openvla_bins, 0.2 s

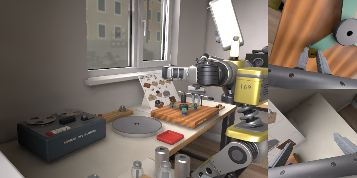R 501 -95 1696, -25 72 65, 90 -7 42, 110. L 434 101 1394, -1 98 19, -88 -10 46, 22. Base. Camera 1172, 1 -98 -19

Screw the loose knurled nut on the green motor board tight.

128 128 128 128 128 128 255 128 128 128 128 129 128 87 128 128 128
